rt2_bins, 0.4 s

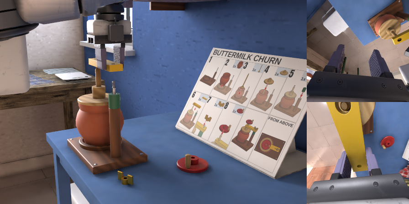R 303 17 258, 0 0 -100, 100 1 0, 33. L 435 225 406, 0 0 -100, -71 -71 0, 56. Camera -7 -741 373, 48 84 -25, 87 -49 0

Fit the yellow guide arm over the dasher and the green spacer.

0 128 128 103 128 128 128 205 128 128 128 128 128 128 102
